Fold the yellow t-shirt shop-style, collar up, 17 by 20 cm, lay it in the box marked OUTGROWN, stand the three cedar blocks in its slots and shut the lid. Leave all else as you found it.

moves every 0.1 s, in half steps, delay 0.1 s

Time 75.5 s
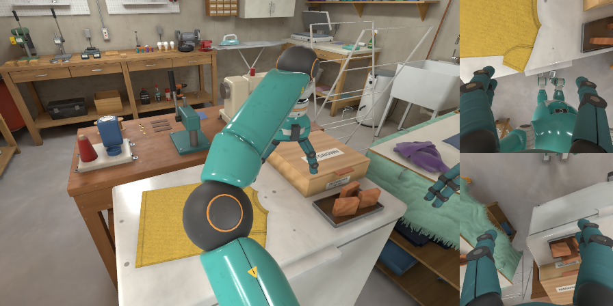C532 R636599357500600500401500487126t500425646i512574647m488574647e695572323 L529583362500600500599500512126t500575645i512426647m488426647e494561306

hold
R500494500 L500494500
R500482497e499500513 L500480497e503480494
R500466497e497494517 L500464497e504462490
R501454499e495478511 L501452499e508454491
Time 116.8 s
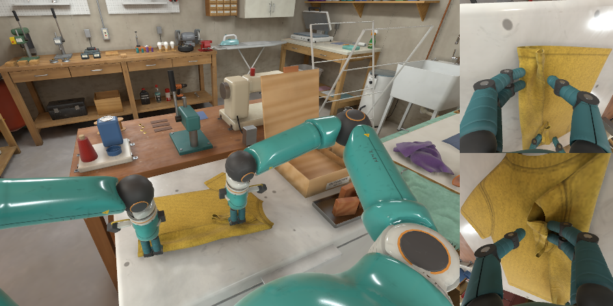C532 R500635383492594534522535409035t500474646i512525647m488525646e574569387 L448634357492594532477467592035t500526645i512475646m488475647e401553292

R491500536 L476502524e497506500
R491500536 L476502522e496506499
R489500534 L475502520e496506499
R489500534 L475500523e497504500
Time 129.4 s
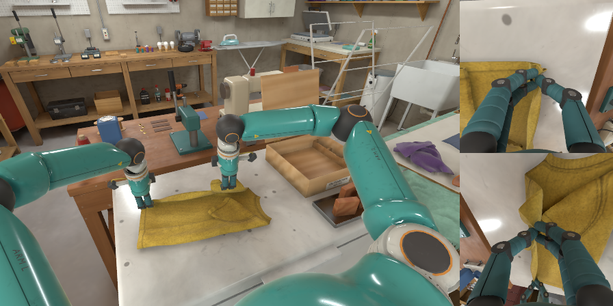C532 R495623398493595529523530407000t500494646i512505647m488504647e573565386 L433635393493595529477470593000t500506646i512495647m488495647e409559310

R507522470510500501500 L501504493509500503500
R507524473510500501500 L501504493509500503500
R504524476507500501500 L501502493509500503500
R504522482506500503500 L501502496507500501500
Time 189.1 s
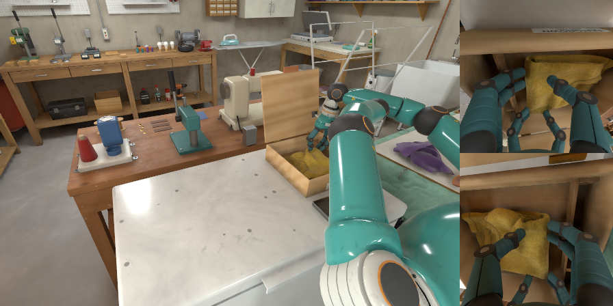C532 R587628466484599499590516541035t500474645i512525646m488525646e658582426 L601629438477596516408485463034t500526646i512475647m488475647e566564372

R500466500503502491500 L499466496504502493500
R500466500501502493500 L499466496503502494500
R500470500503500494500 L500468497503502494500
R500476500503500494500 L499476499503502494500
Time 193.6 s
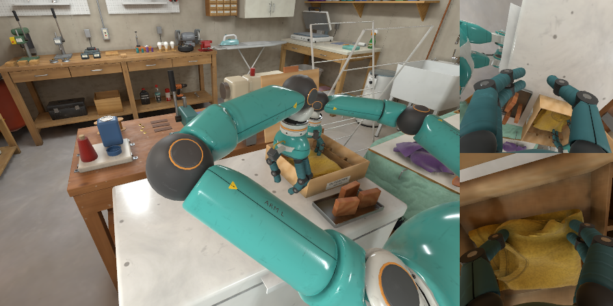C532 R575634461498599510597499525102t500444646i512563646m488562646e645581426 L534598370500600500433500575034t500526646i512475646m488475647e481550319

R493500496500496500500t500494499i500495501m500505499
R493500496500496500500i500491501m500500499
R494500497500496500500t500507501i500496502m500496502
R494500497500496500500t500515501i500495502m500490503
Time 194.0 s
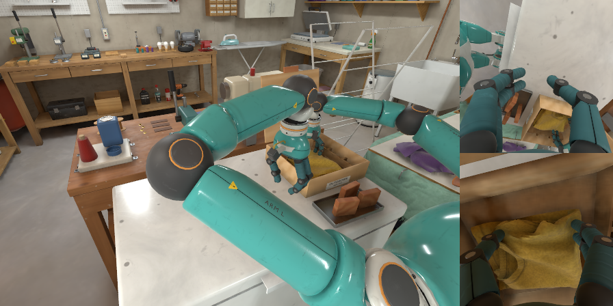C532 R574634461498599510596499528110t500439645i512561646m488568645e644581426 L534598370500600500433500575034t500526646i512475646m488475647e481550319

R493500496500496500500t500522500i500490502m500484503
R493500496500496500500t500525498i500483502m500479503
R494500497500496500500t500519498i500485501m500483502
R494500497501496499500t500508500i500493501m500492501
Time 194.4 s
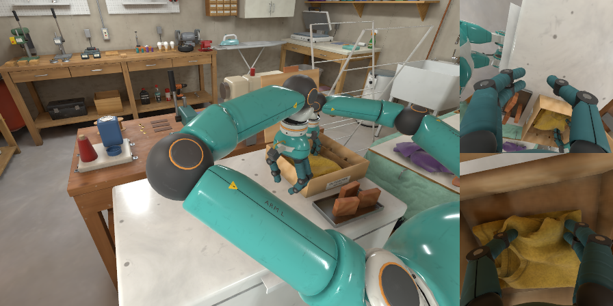C532 R572634460498599510595499531069t500465645i512550649m488551649e643581425 L534598370500600500433500575034t500526646i512475646m488475647e481550319

R494500497t500497501i500500499m500499500
R496502499500498500500t500493501i500503499m500502499
Rt500502499i500495498m500494498
Rt500503499i500496498m500495498
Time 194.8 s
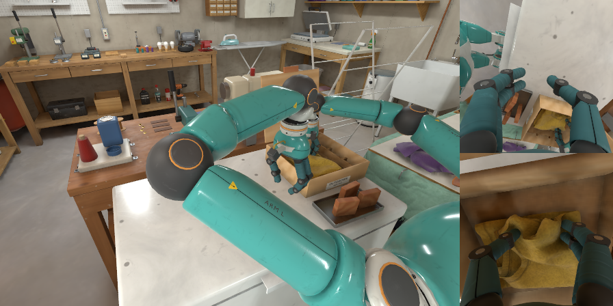C532 R571634459498599511595498532067t500464646i512548648m488549648e642581425 L534598370500600500433500575034t500526646i512475646m488475647e481550319

Rt500502500
Rt500501500i500497499m500497499
Ri500498500
hold
Rm500498500
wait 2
Rt500480501i500513500m500512500
Rt500480500
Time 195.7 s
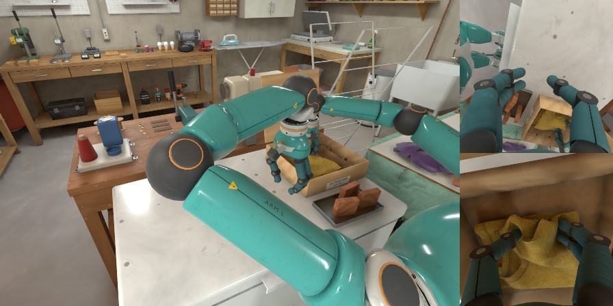C532 R572634460498599511595498532059t500467645i512542647m488543647e642581425 L534598370500600500433500575034t500526646i512475646m488475647e481550319

Rt500482500i500512500m500511500
Rt500488500i500507500m500507500
Rt500491500
Rt500492500
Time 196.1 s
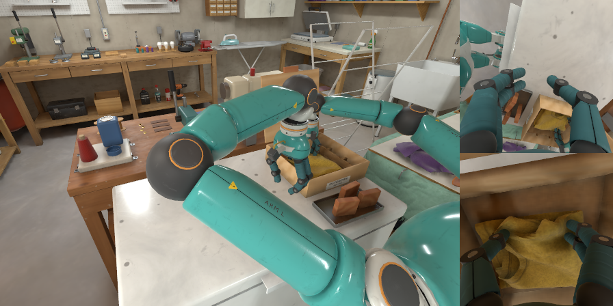C532 R571634460498599511595498532094t500445646i512556647m488556647e642581425 L534598370500600500433500575034t500526646i512475646m488475647e481550319

hold
Rt500497500
Rt500499500
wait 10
R500498500
R501494499
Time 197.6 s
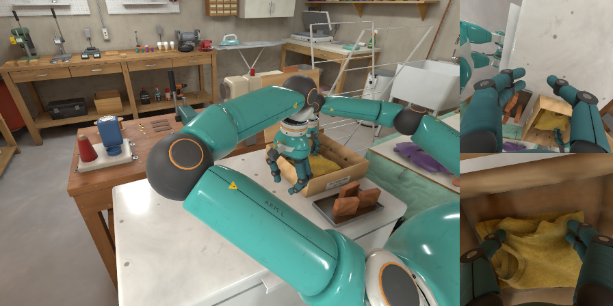C532 R571634460498599511595498532100t500440646i512557647m488557647e642581425 L534598370500600500433500575034t500526646i512475646m488475647e481550319

R501486499
R501476499499500501500
R501468499
R503466497
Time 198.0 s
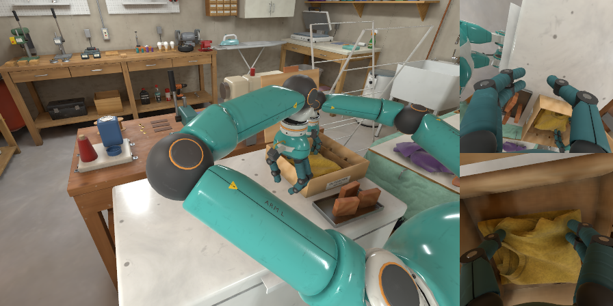C532 R572632459498599510595499532100t500440646i512557647m488557647e642580425 L534598370500600500433500575034t500526646i512475646m488475647e481550319

R503466497500500503500
R503474497
R503482500
R500490500
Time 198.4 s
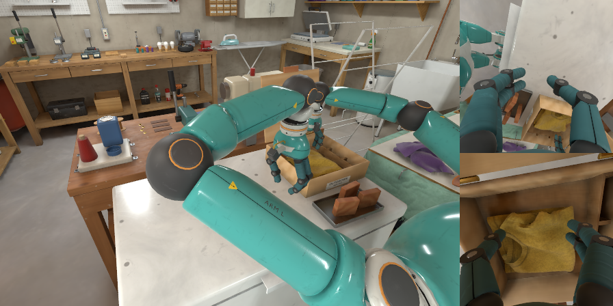C532 R572625459496599510595500533101t500440646i512557647m488557647e643577425 L534598370500600500433500575034t500526646i512475646m488475647e481550319

hold
hold
hold
R501498499500502500500t500509500i500493500m500492500
R504494496500504500500t500513500i500489500m500489500
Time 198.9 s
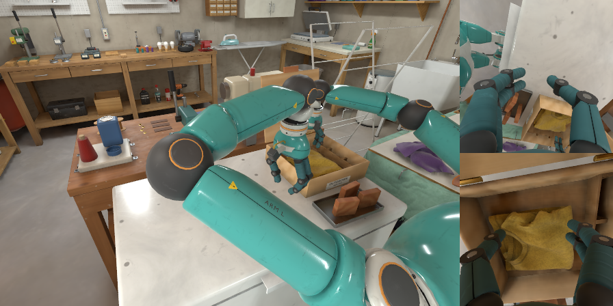C532 R572623459496599510595500532101t500440646i512557647m488557647e643576425 L534598370500600500433500575034t500526646i512475646m488475647e481550319

R508486489499508499500i500489500m500489500
R511478483499512499500t500507500i500489500m500489500
R514472477497516500500i500489500m500488500
R518468473497520500500t500504500i500488500m500488500
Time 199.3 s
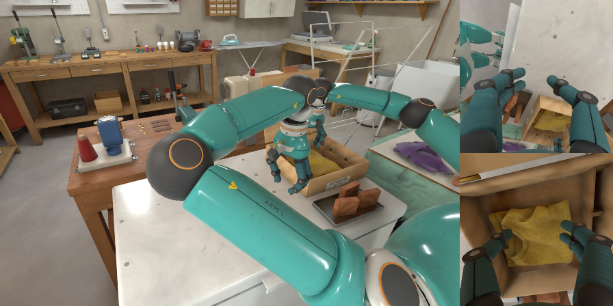C532 R574621456498599510596500527076t500452646i512545647m488545647e644575425 L534598370500600500433500575034t500526646i512475646m488475647e481550319

R523464467497524500500t500506500i500488500m500488500
R525466460497528500500t500508500i500489500m500490500
R526478458496532499500t500510500i500495500m500495500e525480497
R525490457497532500500t500511500i500496500m500496500e528482497
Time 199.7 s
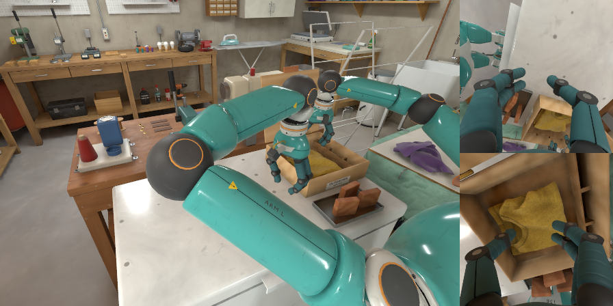C532 R579613449499600508600500509056t500459646i512531647m488531647e650571424 L534598370500600500433500575034t500526646i512475646m488475647e481550319

R525496457497532500500t500502499i500496499m500497499
R526498458497532500500t500508498i500490498m500491498
R523496459496532501500t500503499i500498499m500499499
R522498460496532501500t500510498i500496499m500495499
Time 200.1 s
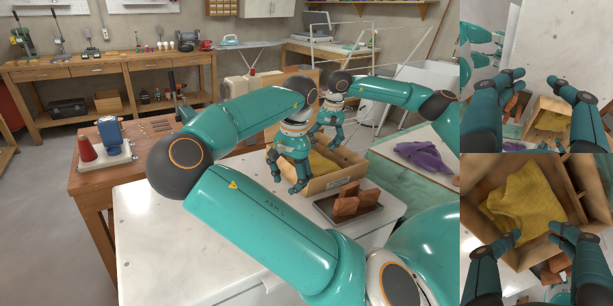C532 R584612440500600506599500485042t500467645i512525646m488525646e656568423 L534599370500600500433500575034t500526646i512475646m488475647e481549319

R522498460497532500500t500502501i500504501m500503501
R522498460497532500500m500503501
R522498460497532503500t500498501
R520498459497532503500
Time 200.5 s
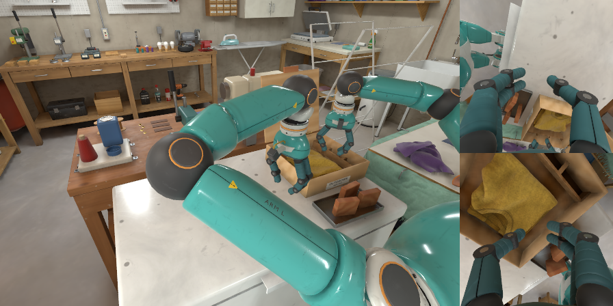C532 R589611431501600504592501462036t500473645i512525646m488525646e662567423 L534598370500600500433500575034t500526646i512475646m488475647e481549318

R522498457497532500500
R522500457497532500500
R522500457497532500500
R523498459497534500500
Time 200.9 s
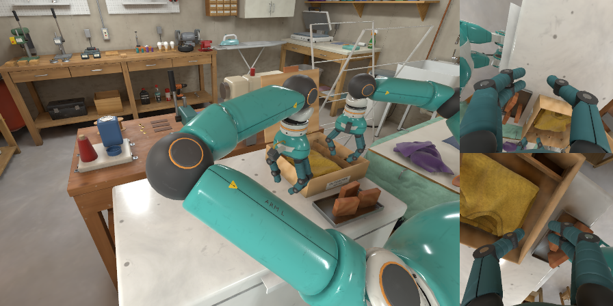C532 R594611422500600503581501441038t500472645i512527647m488527647e667566421 L534598370500600500433500575034t500526646i512475646m488475647e481549318

R523498456496534501500
R523500453497532503500e525486488
R523504453499532501500
R523508453499532499500
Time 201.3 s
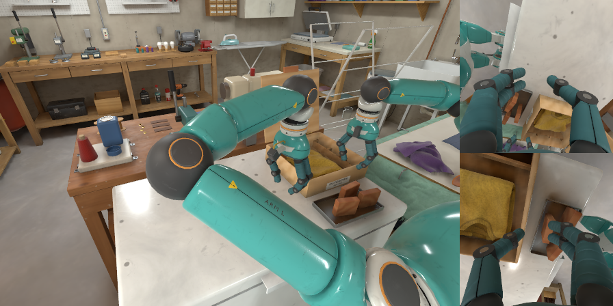C532 R599611412500600501564501423038t500472645i512527647m488527647e673564420 L534598370500600500433500575034t500526646i512475646m488475647e481549319

R523514453499530499500
R523518453500530500500
R520518459500528500500
R518514464500522500500
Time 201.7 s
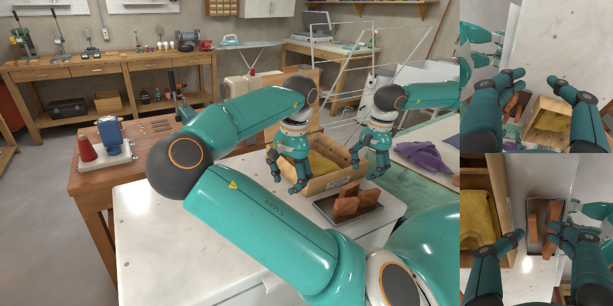C532 R604614402500600501544501410038t500472645i512527647m488527647e677562418 L534598370500600500433500575034t500526646i512475646m488475647e481549319

R514512471499518501500
R511510477499514501500
R508508483499510499500
R504504490
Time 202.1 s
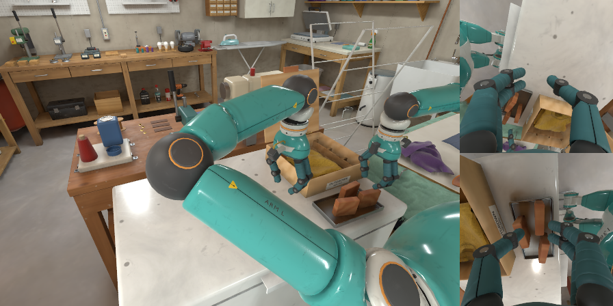C532 R608617395499600500531501405038t500472645i512527647m488527647e679562417 L534598370500600500433500575034t500526646i512475646m488475647e481549319

R501502496500502500500
hold
hold
R501502501
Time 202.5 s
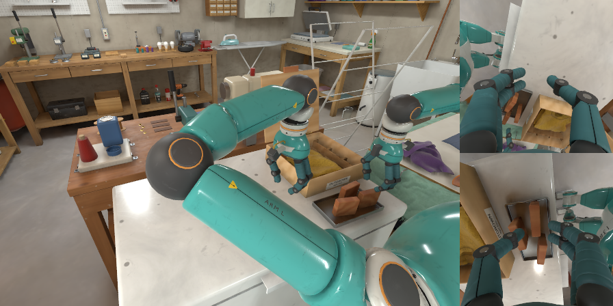C532 R608617394500600500528500404038t500472645i512527647m488527647e679562417 L534598370500600500433500575034t500526646i512475646m488475647e481549319

R504504501t500504499i500497499m500497499
R507508501t500502500i500498500m500498500
R511510503t500503499i500497499m500497499
R514516503t500499500i500501500m500501500
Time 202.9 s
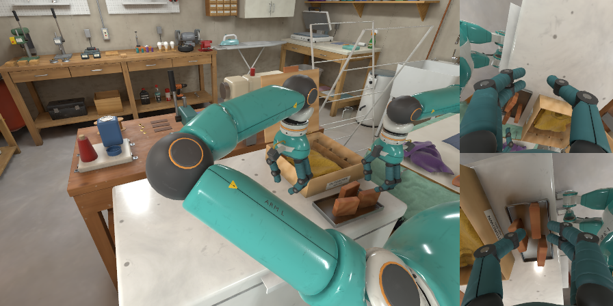C532 R609619394500600500528500404034t500474645i512525646m488525646e680563417 L534598370500600500433500575034t500526646i512475646m488475647e481549319

R514518503t500500501i500500501m500500501
R511520503t500499501i500501501m500501501
R507520501e508502497
R504522499
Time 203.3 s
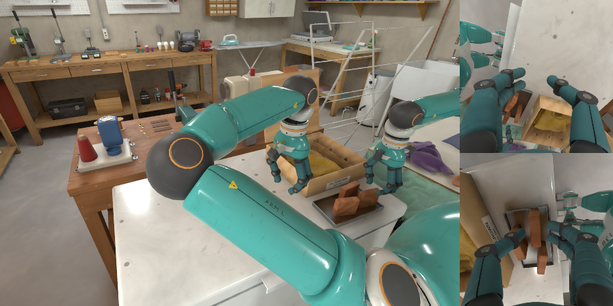C532 R612622395500600500528500404035t500474646i512525647m488525647e683565416 L534598370500600500433500575034t500526646i512475646m488475647e481549319

R503522500
R501520501
R501518501
R500512500
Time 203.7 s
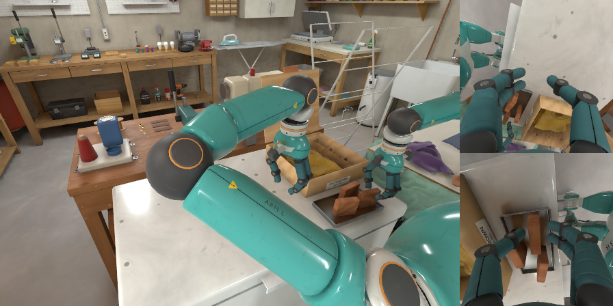C532 R612627395500600500528500404035t500474646i512525647m488525647e684566416 L534598370500600500433500575034t500526646i512475646m488475647e481550319

R500508500
hold
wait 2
Rt500505500i500494500m500495500
hold
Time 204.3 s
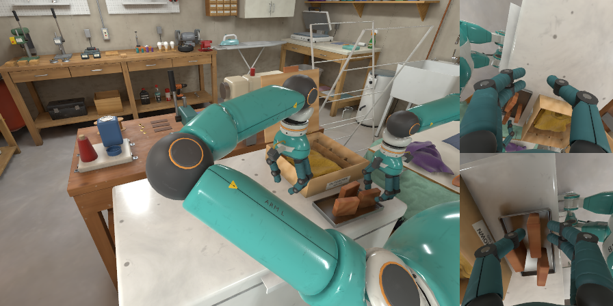C532 R613628395500600500528500404035t500474646i512525647m488525647e684567417 L534598370500600500433500575034t500526646i512475646m488475647e481549319

Rt500506500i500494500m500495500
Rt500505500i500494500m500495500
Rt500505500i500494500m500495500
Rt500505500i500494500m500495500
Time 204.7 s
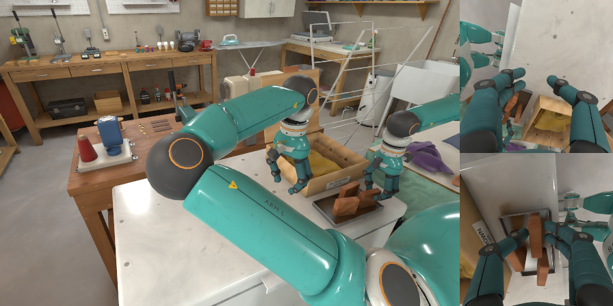C532 R613628395500600500528500404022t500480646i512519647m488520647e684567417 L534598370500600500433500575034t500526646i512475646m488475647e481550319

Rt500501500i500499500m500494500
Rt500502499i500498499m500499499
Rt500511496i500492497m500494497
Rt500519492i500486494m500488495
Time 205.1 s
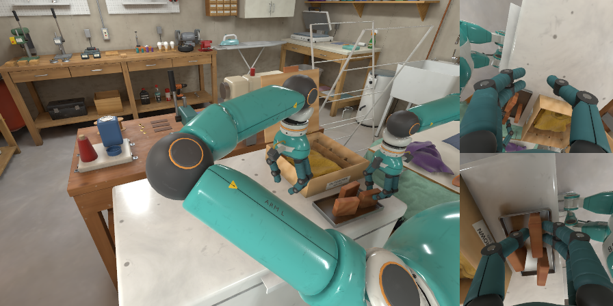C532 R613628395500600500528500404018t500481646i512516647m488516647e684567417 L534598370500600500433500575034t500526646i512475646m488475647e481550319

Rt500524489i500482492m500483493
Rt500522489i500482492
hold
Rm500483493
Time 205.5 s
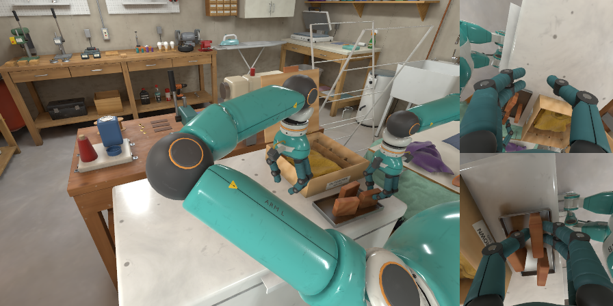C532 R613628395500600500528500404015t500484645i512515647m488516646e684567417 L534598370500600500433500575034t500526646i512475646m488475647e481550319

hold
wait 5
R500496500
R500492500
R500484500
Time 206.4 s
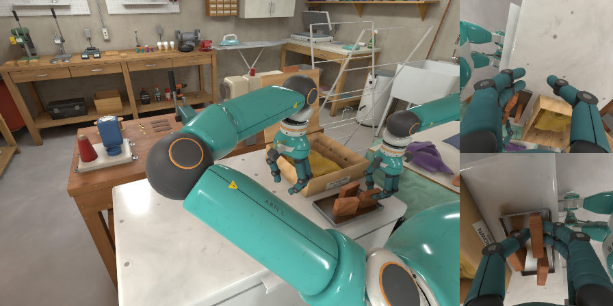C532 R613628395500600500528500404014t500484645i512515647m488516646e684567417 L534598370500600500433500575034t500526646i512475646m488475647e481550319

R500478500
R500470500
R500464500
R500458500
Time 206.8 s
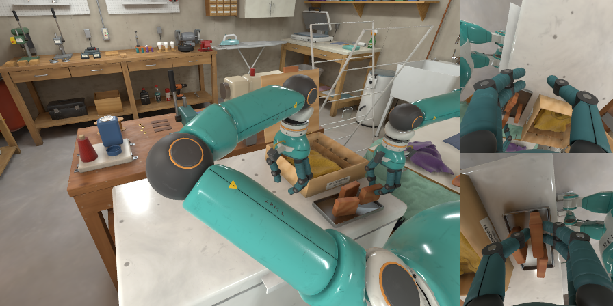C532 R613623395500600500528500404014t500484645i512515647m488516646e684565416 L534598370500600500433500575034t500526646i512475646m488475647e481550319

R500456500
R499456504500506500500
R497456514500514500500
R496458527499520499500
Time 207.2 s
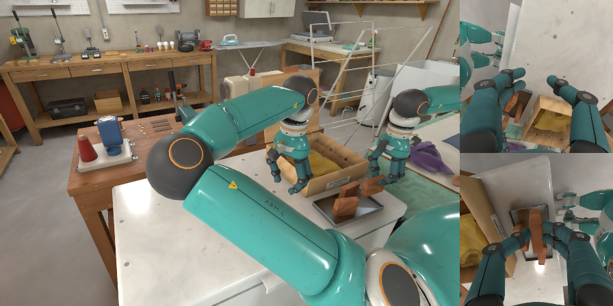C532 R612613395500600500525501403014t500484645i512515647m488516646e685562415 L534598370500600500433500575034t500526646i512475646m488475647e481550319

R496460538500522500500e501486493
R495472543500522500500e500490494
R495482543500524500500
R494492541500524500500
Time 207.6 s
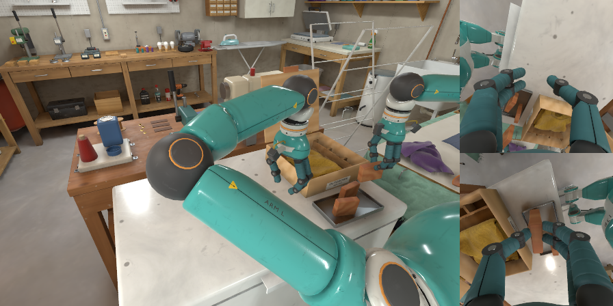C532 R611606404500600500509500400014t500484645i512515647m488516646e685559413 L534599370500600500433500575034t500526646i512475646m488475647e481550319

R496496538501524499500
R498498534501524499500
R496498533501522501500
R498498534501522501500
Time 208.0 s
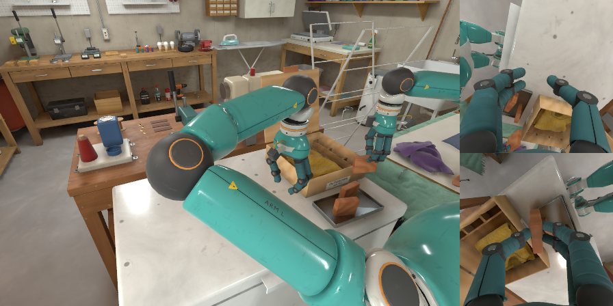C532 R610605412500600500491500400014t500484645i512515647m488516646e684560414 L534598370500600500433500575034t500526646i512475646m488475647e481550319

R498498534500524500500
R496498533500524500500
R496500533501522499500
R498500534501522499500
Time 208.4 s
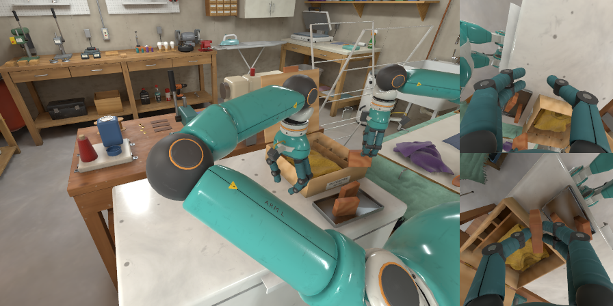C532 R610604419500600500474500404014t500484645i512515647m488516646e683560414 L534598370500600500433500575034t500526646i512475646m488475647e481550319

R498498534500522500500
R498498534501524501500
R498500534501524501500
R496500535500522500500
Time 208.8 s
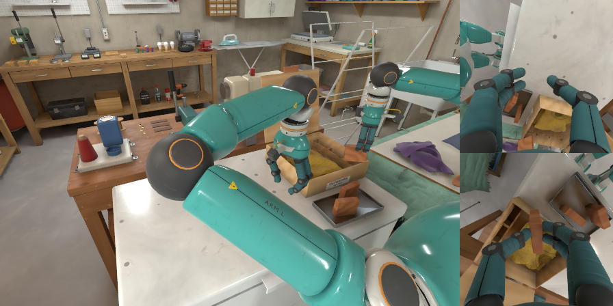C532 R609604426500600500457500410014t500484645i512515647m488516646e682561415 L534598370500600500433500575034t500526646i512475646m488475647e481550319

R496500535500522500500e489496503
R496500538500524500500e490494502
R495498540501524501500
R495498543503522500500
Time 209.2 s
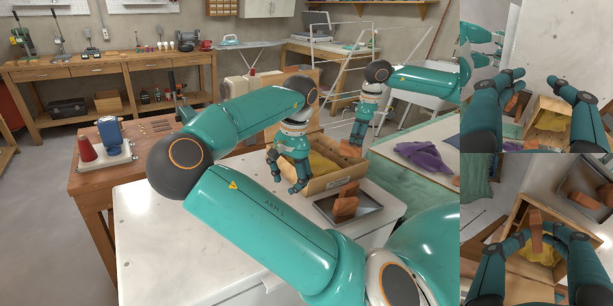C532 R608604434500600500442500418014t500484645i512515647m488516646e680560416 L534598370500600500433500575034t500526646i512475646m488475647e481550319

R497500544501522499500
R494500547500524500500
R492502551500524500500
R490504557500522500500
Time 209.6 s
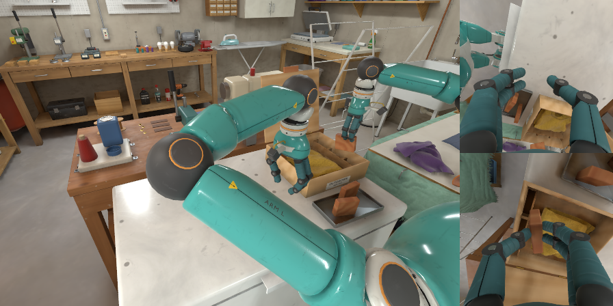C532 R607604444500600500429500430014t500484645i512515647m488516646e676561417 L534598370500600500433500575034t500526646i512475646m488475647e481550319

R487504562501522501500
R484506568503524500500
R484508568501524499500
R483510564501522499500
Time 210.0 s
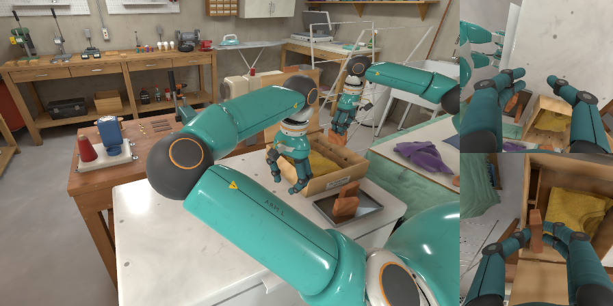C532 R604605458500600500418500443014t500484645i512515647m488516646e668562420 L534598370500600500433500575034t500526646i512475646m488475647e481550319

R483512558501520501500
R487512548501518501500
R491514538503514500500
R492518528501510499500
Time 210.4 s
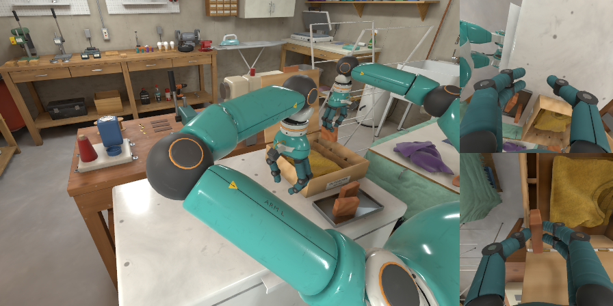C532 R601608470500600500410500456014t500484645i512515647m488516646e657565422 L534598370500600500433500575034t500526646i512475646m488475647e481550319

R495524523
R497524517
R497522511501500501500
R497514509
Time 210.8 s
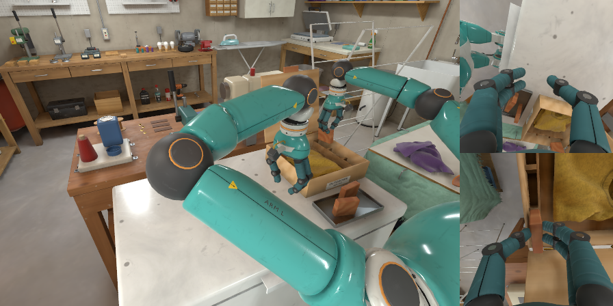C532 R600613475500600500409500459014t500484645i512515647m488516646e652567423 L534598370500600500433500575034t500526646i512475646m488475647e481550319

R499508504
hold
R500502500500502500500
hold
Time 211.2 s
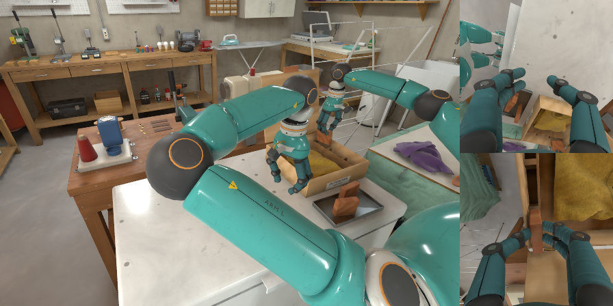C532 R599614476500600500409500459014t500484645i512515647m488516646e652568423 L534598370500600500433500575034t500526646i512475646m488475647e481550319

hold
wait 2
R500502500501500501500
R503502500504500504500
R503502500507500504500
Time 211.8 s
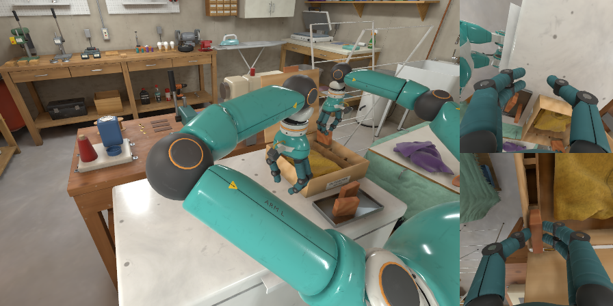C532 R599615476499600501408500460014t500484645i512515647m488516646e652568423 L534598370500600500433500575034t500526646i512475646m488475647e481550319

R503504500507500504500
R503504500506500506500
R503504500506500506500
R504504501507500504500
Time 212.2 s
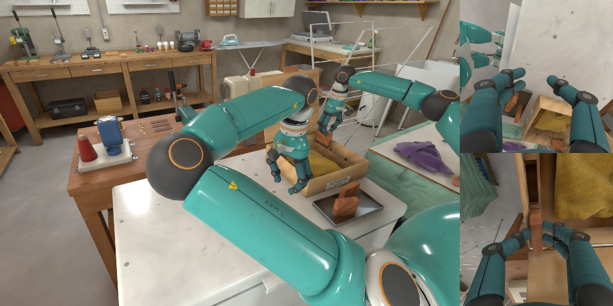C532 R600616476495600506409498460014t500484645i512515647m488516646e658569423 L534598370500600500433500575034t500526646i512475646m488475647e481550319

R503504500507500504500
R503504500506502506500e524496495
R503504500506502506500e520494497
R503504500506500506500
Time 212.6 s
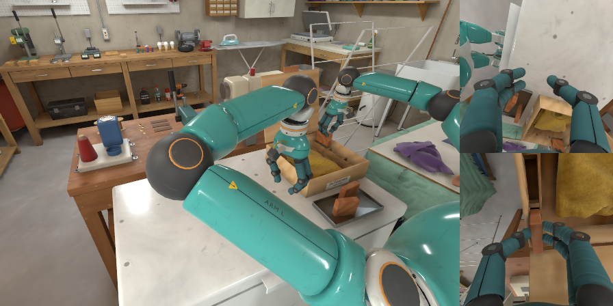C532 R601617476492599511408497460014t500484645i512515647m488516646e662568423 L534598370500600500433500575034t500526646i512475646m488475647e481550319

R501504501506500503500
R501502501
R500500500501500501500
hold
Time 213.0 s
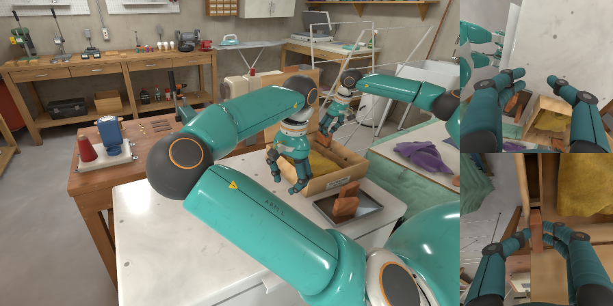C532 R601617476490598514408497460014t500484645i512515647m488516646e665568422 L534598370500600500433500575034t500526646i512475646m488475647e481550319

hold
hold
R500502500
R500504500
R499506501
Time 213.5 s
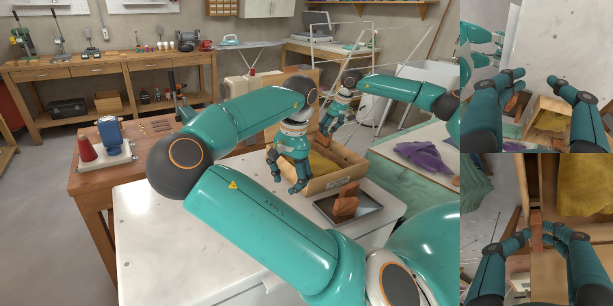C532 R601617476490598514408496460014t500484645i512515647m488516646e666568422 L534598370500600500433500575034t500526646i512475646m488475647e481549319

R499506501
R500506500
R500508500
R501508501
